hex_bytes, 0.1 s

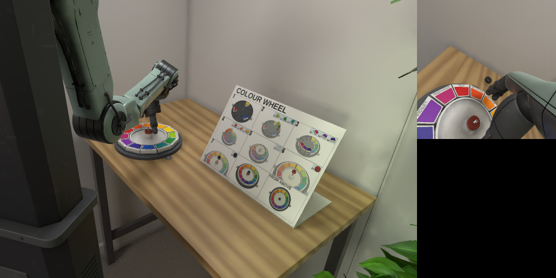R -200 524 1098, -2 100 4, -44 -4 90, 115, tips 20 -12 148, 31 126 149, 8 125 150, -14 48 79. Base. Camera 615, 2 47 88, 100 -5 0

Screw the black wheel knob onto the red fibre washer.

80B86E7C481880D81C16080983F7FD8047C48018027CC7F7800800800800800800
